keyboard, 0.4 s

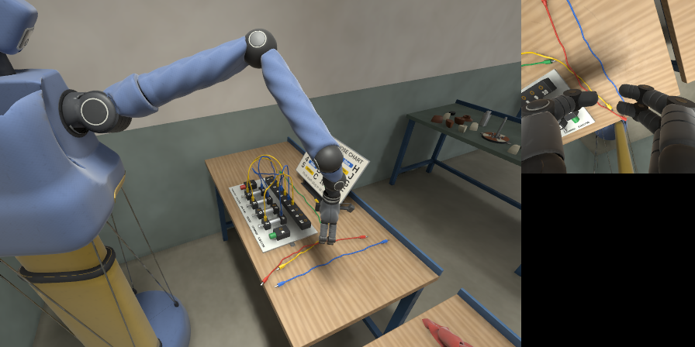R 232 775 697, 0 100 0, -16 0 -99, 29, tips 0 -27 158, 15 25 160, -15 25 160. Base. Camera 1847, -1 57 82, 100 2 0

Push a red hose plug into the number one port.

> d1 f1 B -14 -27 1.8
